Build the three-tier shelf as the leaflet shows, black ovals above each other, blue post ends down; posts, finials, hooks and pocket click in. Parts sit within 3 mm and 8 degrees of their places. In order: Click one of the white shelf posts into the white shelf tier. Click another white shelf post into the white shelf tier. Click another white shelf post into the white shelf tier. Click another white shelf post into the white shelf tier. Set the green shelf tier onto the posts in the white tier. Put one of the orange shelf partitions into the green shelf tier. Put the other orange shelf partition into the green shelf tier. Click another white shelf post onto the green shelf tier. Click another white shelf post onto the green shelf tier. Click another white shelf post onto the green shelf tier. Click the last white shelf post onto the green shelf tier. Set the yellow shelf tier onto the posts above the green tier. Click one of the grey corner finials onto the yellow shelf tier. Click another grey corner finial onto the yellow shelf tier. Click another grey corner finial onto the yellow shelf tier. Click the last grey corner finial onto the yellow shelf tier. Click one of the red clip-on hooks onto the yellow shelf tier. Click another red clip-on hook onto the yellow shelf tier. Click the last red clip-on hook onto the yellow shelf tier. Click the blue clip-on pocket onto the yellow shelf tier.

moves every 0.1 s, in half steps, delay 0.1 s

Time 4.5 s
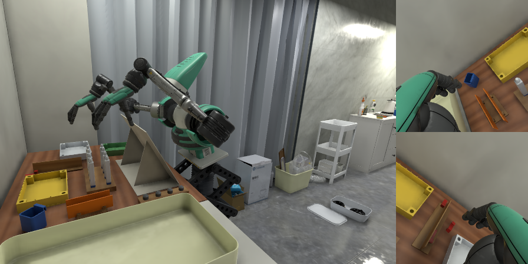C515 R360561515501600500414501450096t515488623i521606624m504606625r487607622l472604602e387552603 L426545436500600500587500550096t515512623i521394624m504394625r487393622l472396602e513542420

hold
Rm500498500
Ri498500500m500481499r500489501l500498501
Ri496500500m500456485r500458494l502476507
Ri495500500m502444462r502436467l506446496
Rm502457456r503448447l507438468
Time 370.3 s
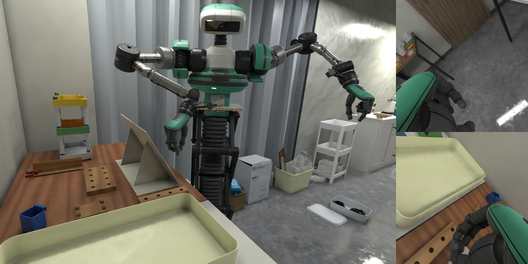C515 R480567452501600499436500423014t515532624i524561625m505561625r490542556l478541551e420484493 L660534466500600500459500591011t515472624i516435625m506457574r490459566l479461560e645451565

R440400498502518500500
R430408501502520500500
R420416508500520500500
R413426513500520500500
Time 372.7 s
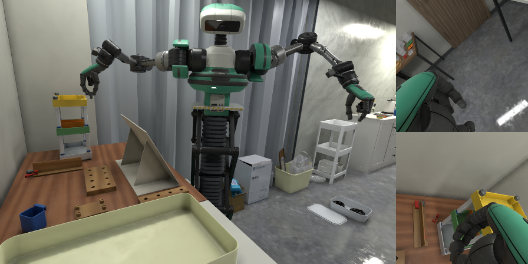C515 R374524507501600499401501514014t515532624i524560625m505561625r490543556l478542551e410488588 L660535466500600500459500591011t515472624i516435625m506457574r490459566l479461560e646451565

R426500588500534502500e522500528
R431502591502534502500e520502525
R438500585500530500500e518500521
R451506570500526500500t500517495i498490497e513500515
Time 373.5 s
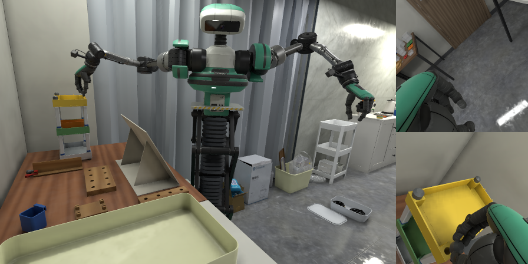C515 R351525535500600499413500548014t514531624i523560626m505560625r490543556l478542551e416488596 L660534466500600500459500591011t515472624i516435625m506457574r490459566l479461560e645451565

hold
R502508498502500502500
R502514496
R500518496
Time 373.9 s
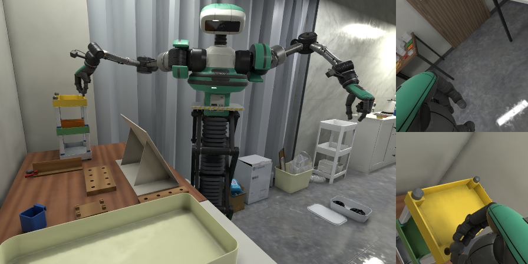C515 R351525535500600500413500549014t514531624i523560626m505560625r490543556l478542551e416488596 L660534466500600500459500591011t515472624i516435625m506457574r490459566l479461560e645451565

R500516498
R500516500
R500514500
R500510500
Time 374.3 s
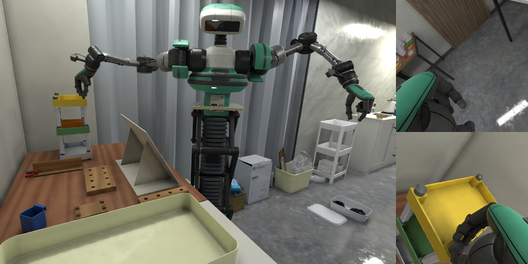C515 R351529534499600501413499549014t514531624i523560626m505560625r490543556l478542551e416488596 L660534466500600500459500591011t515472624i516435625m506457574r490459566l479461560e645451565

hold
hold
hold
R500510500t503527489i498486494m500487494r500500501l500500501e502508502
R500520500t504535484i497482492m500483492e502508502
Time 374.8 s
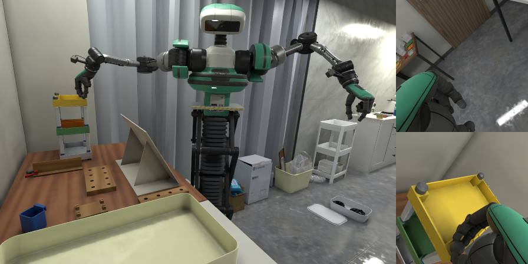C515 R351530534499600501413499549014t514531624i523560626m505560625r490543556l478542551e416488596 L660534466500600500459500591011t515472624i516435625m506457574r490459566l479461560e645451565

R500526500e502506502
R502528500t505535484i497482493m499483492r500500499e502504502
R500528498e502506502
R498526498m499482491l501500499
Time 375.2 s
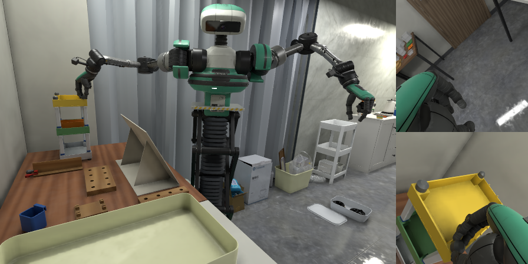C515 R351532535498600500413498549013t514533624i523560625m506561625r490543556l478542551e416489596 L661534466500600500459500591011t515472624i516435625m506457574r490459566l479461560e645451565

hold
hold
hold
R496514498
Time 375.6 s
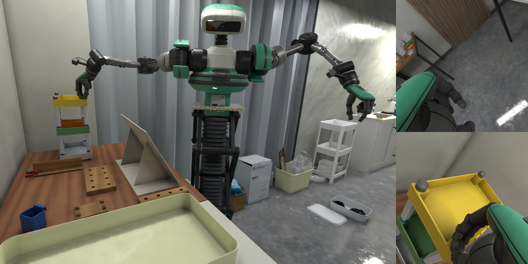C515 R351532535498600500413498549012t515533624i525560625m507561625r490543556l478542551e416489596 L661535466500600500459500591011t515472624i516435625m506457574r490459566l479461560e645451565

R496504498
R496498498
R498492498
R500490498
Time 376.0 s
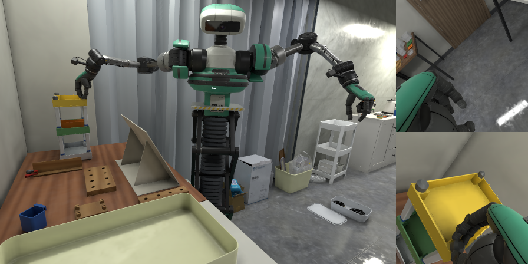C515 R351532535499600501413498549013t514533624i525559625m508561625r490543556l478542551e416489596 L660534466500600500459500591011t515472624i516435625m506457574r490459566l479461560e645451565

Rt505535483
hold
hold
hold
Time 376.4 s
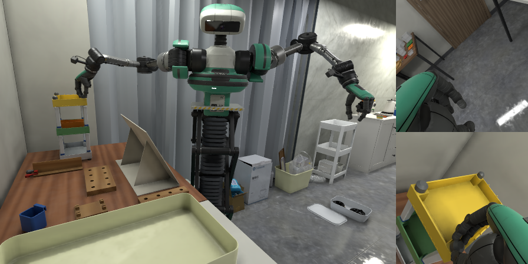C515 R351531534499600501413499549013t514533624i525560626m508561625r490543556l478542551e416488596 L660534466500600500459500591011t515472624i516435625m506457574r490459566l479461560e645451565

R500504500t506540479i495479490m497478489
R500510500t504532485i496483493m497483492
Rt501511497i500494498m499494498
R500504500t501500500i502500500m502501500
Rt501499500i501502500m503502500
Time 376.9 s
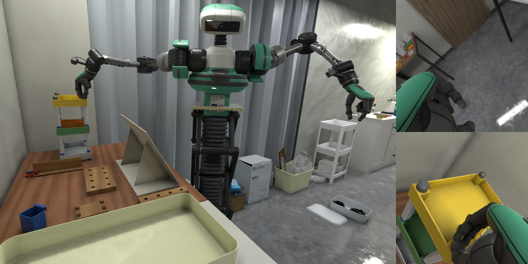C515 R351532534499600501413499549013t513533624i524560626m505561625r490543556l478542551e416488596 L660534466500600500459500591011t515472624i516435625m506457574r490459566l479461560e645451565

Rt501498500i500502500m501502500
Rt500498500i500502500m501502500
Rt501495500i500506500m500505500r500499502l500499501
Rt501489500i500511500m500511500
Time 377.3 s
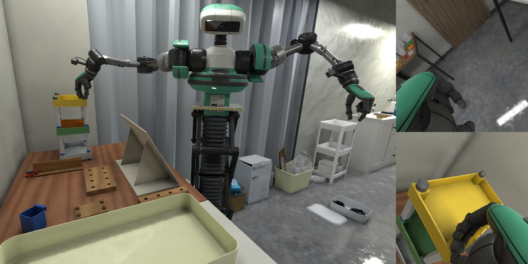C515 R351532534499600501413499549019t514530624i525562626m508564626r490543556l478542551e416488596 L660534466500600500459500591011t515472624i516435625m506457574r490459566l479461560e645451565

Rt501492500i499509500m499509500r500499505l500499504
Rm499504500r500499504l500499503
Rr500499506l501498506
Rr500499505l501499504
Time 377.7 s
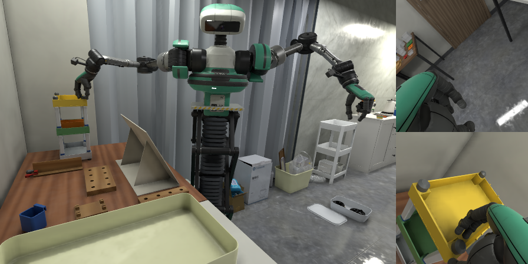C515 R351532534499600501413499549037t515521624i524572626m507574626r490542560l478540554e416488596 L660534466500600500459500591011t515472624i516435625m506457574r490459566l479461560e645451565

Rt500501500r500499505l501499504
Rt500501500r500500502
Rr500500501l500500502
hold
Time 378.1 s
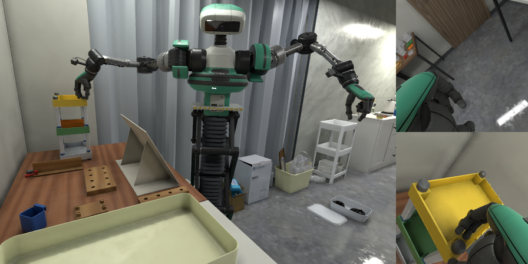C515 R351532534499600501413499549036t515521624i524573626m507573626r490540565l479539559e416488596 L660534466500600500459500591011t515472624i516435625m506457574r490459566l479461560e645451565

Rm499500500
hold
R500486500e500502500 L504496502500496502500t500507500i500493500
R500462500e498498498 L512486505498488506500t500513500i500487500
R491448491500494500500e494496494 L525486512495480512500t500517500i500483500
R478452478500484500500e485494483 L540496521493474517500
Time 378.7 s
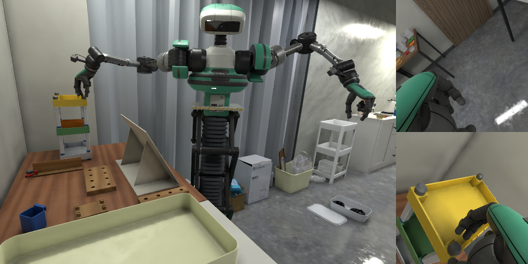C515 R351527534499600501413499549036t515521624i524573626m506573626r490540566l479539560e416488596 L661533466497600499454499589024t515480624i516426625m506456574r490459566l479461560e645451566

R463468457500474500500e476490474 L548512530492470521500
R449484436500466500500e467494458 L551518534492468521500
R444500422500462502500 L549524538489466519500
R443508414500460502500 L545524541489466517500
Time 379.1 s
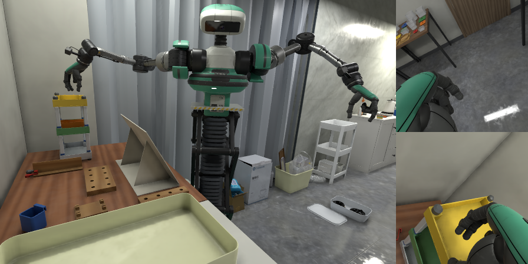C515 R343522524499600501405499531036t515521624i524573626m506573626r490540566l479539560e412487590 L670535473484598491437497578038t515490624i515417625m506456574r490459566l479461560e644451569

R449516410500460502500e466496442 L543528545487466517500
R457518407500460502500e467502440 L544528549487468517500
R469518406498462502500 L542528551485468517500
R481518405500462502500 L540532553485468515500
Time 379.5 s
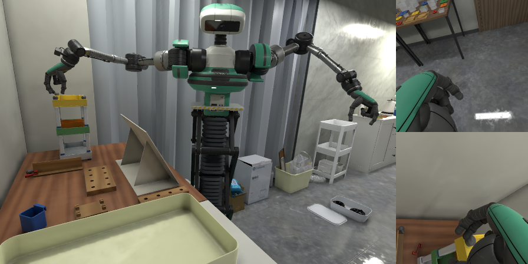C515 R333525506499600501400499504036t515521624i524573626m506573626r490540566l479539560e405486579 L679540481476594478421494561038t515490624i515417625m506456574r490459566l479461560e643450573

R499512404498460502500 L538530557485466513500
R521508404498460500500e485496457 L537530559485466513500
R544502415498460500500e492502475 L535530562483468511500
R565494427500462500500e497504490 L533530564481468511500
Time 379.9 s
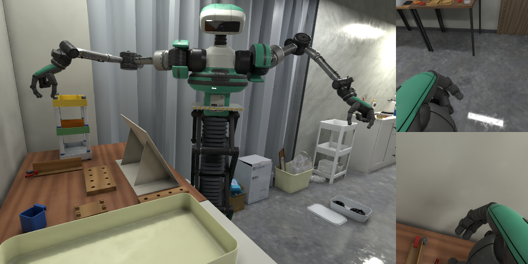C515 R335527487500600500403500477036t515521624i524573626m506573626r490540566l479539560e400485569 L686546492474588461410492542038t515490624i515417625m506456574r490459566l479461560e641451577

R578486444500462502500e505504508 L531530568481468509500
R587480457498460500500e505504516 L529530572481466509500
R592478469498460498500e508504523 L528530574480468507500
R595478477500460498500e508504521 L524530574481468507500
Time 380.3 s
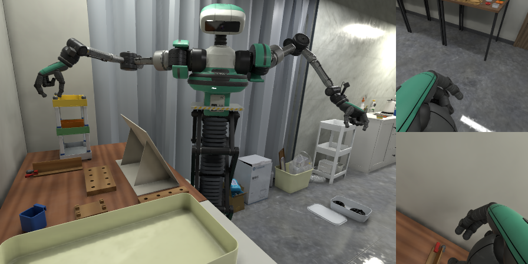C515 R348525477498600500411499454036t515521624i524573626m506573626r490540566l479539560e400485568 L691552503478581446404490525038t515490624i515417625m506456574r490459566l479461560e640451579

R595474485500462498500e510506527 L519526565482470505500
R596472491500462498500e510506525 L514524553486476503500
R596472495500462498500e510510521 L508518531490486501500
R596472497502460500500 L505508514496494500500
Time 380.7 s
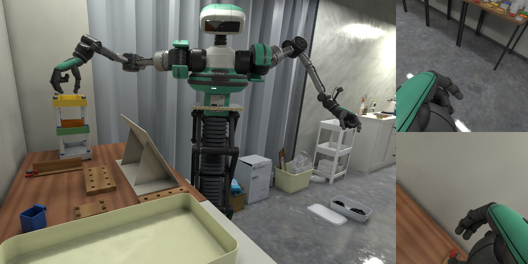C515 R370519473499600499429499429036t515521624i524573626m506573626r490540566l479539560e402486573 L696557517488572432401489505038t515490624i515417625m506456574r490459566l479461560e639454583

R594472501502460500500
R592472503500462498500
R581476504500466496500e507508514
R564482501500472498500e502510502
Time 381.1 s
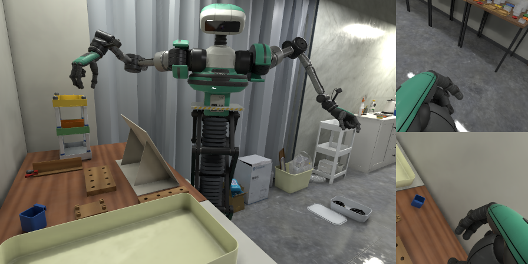C515 R389514474499600499451499413036t515521624i524573626m506573626r490540566l479539560e404487578 L696558518489571431401489504038t515490624i515417625m506456574r490459566l479461560e639455584

R540490501502482498500 Le502498496
R518500501502492498500e500504498
hold
hold
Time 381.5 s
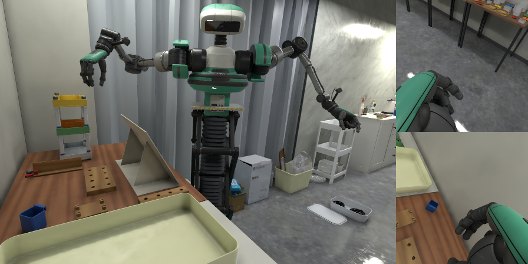C515 R396512474500600500460499408036t515521624i524573626m506573626r490540566l479539560e404488578 L696558518489571431401489504038t515490624i515417625m506456574r490459566l479461560e639455583

hold
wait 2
L502500500
hold
hold
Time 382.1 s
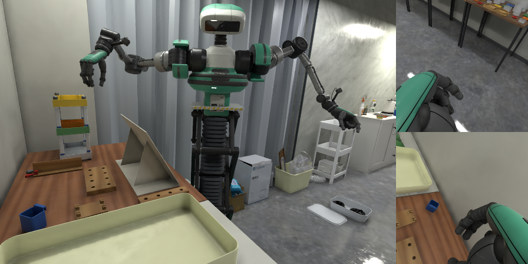C515 R396512474500600500460500408036t515521624i524573626m506573626r490540566l479539560e404488578 L696558518489571431401489504038t515490624i515417625m506456574r490459566l479461560e639455583

hold
R500502500e500490504 L500502500
R500512500e503474510 L500512500e503508488
R500528500e505470514 L500528500e504518480
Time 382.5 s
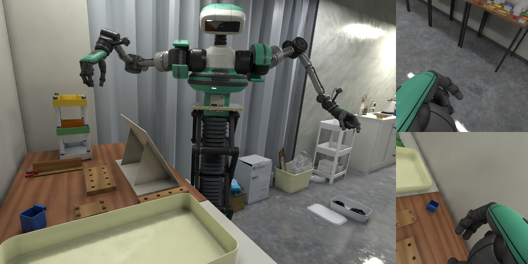C515 R396513474500600500460500408036t515521624i524573626m506573626r490540566l479539560e404487578 L697558518489571431401489504038t515490624i515417625m506456574r490459566l479461560e639455583

R502540498e509480511 L500542500e504530478
R502552498e511490509 L500552498e504542480
R500556498e513494507 L500556500e506546477
R498554500e512502505 L500554500e506544479
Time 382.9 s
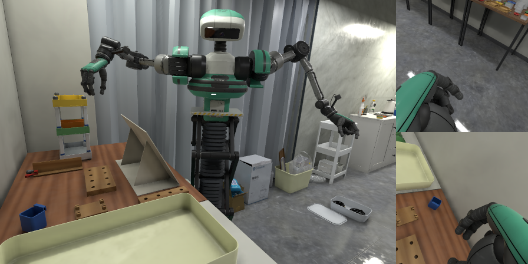C515 R396522474500600500460500408036t515521624i524573626m506573626r490540566l479539560e406483581 L697568518489571431401489504038t515490624i515417625m506456574r490459566l479461560e641461579

R498544500e510510503 L500546500e503540484
R500540500e510514501 L500540500e499536488
R500540500e510514499 L500540500e499536486
R500542500e512516499 L500542500e499538486
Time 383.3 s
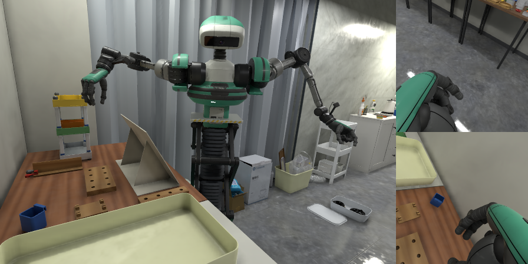C515 R396532474500600500460500408036t515521624i524573626m506573626r490540566l479539560e408484581 L697577518489572431401489504038t515490624i515417625m506456574r490459566l479461560e642469575

R500542500e512516499 L500544498e499538484
R500542500e514518499 L500542500e499538484
R500542500e514518497 L500542500e499536482
R500540500e516516497 L500540500e499536482
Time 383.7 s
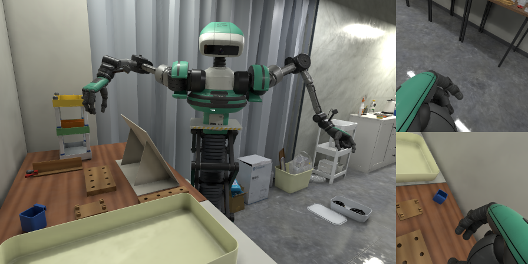C515 R396540474500600500460500408036t515521624i524573626m506573626r490540566l479539560e411487581 L697586518489572431401489504038t515490624i515417625m506456574r490459566l479461560e642478572

R500536500e518514497 L500538500e499534482
R500526502e520514499 L500528500e493528482
R500514502e518502501 L500514500e495514486
hold
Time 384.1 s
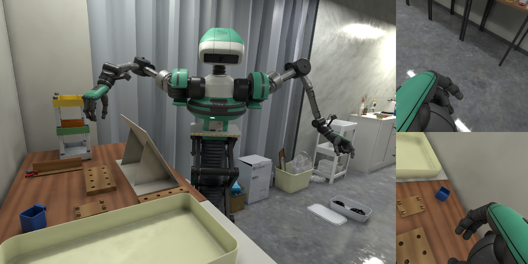C515 R396547474500600500460500408036t515521624i524573626m506573626r490540566l479539560e414491581 L697593518489572431401489504038t515490624i515417625m506456574r490459566l479461560e641484568

hold
R500502500500500500500
R500502500
hold
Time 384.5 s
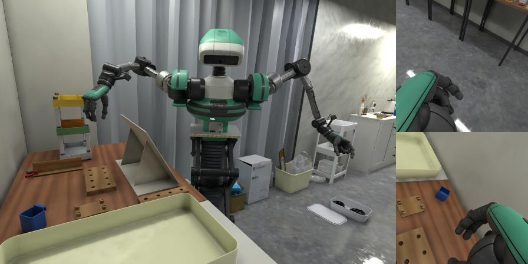C515 R396547474500600500460500408036t515521624i524573626m506573626r490540566l479539560e415490580 L697593518489571431401489504038t515490624i515417625m506456574r490459566l479461560e641485567

B500500499
B500500495
B500500488
B500500479
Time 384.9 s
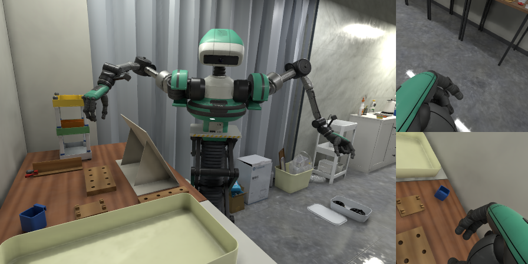C515 R395547475500600500459500409036t515521624i524573626m506573626r490540566l479539560e416490581 L696593516489571431401489505038t515490624i515417625m506456574r490459566l479461560e641485567

B499500470
B499500462
B499500454
B499500447
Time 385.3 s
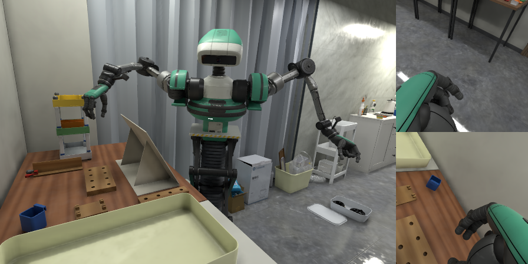C515 R389547487500600500451500413036t515521624i524573626m506573626r490540566l479539560e418490590 L693593501482571432402489514038t515490624i515417625m506456574r490459566l479461560e642485558

B499500440
B499500434
B498501429
B498501424
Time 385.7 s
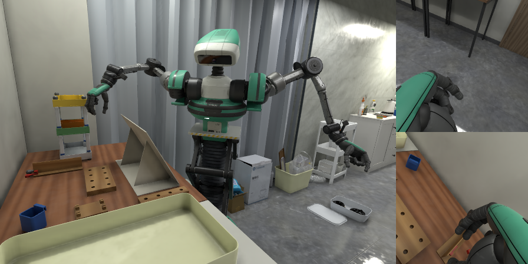C515 R380547512500600500437500422036t515521624i524573626m506573626r490540566l479539560e426490607 L682593474471571436405489530038t515490624i515417625m506456574r490459566l479461560e642485539

B498500419
B499500415
B498500413
B498501412
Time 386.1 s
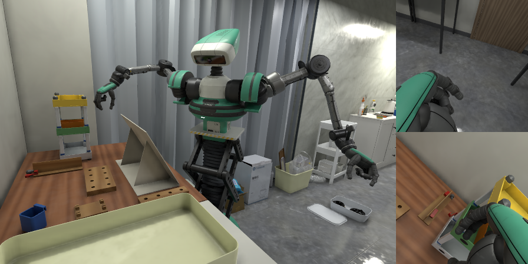C515 R376547547500600500421500439036t515521624i524573626m506573626r490540566l479539560e442490629 L660593441457571445415489551038t515490624i515417625m506456574r490459566l479461560e637485515

B498500411
B498501410
B498500411
B498500412
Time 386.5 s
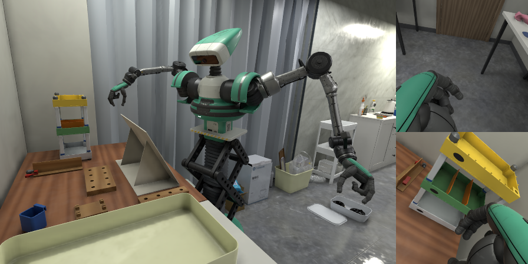C515 R380547585500600500408500461036t515521624i524573626m506573626r490540566l479539560e464490648 L629593411445571457430489571038t515490624i515417625m506456574r490459566l479461560e625485489

B499500415
B498501418
R500500500 B498500422
B499500427
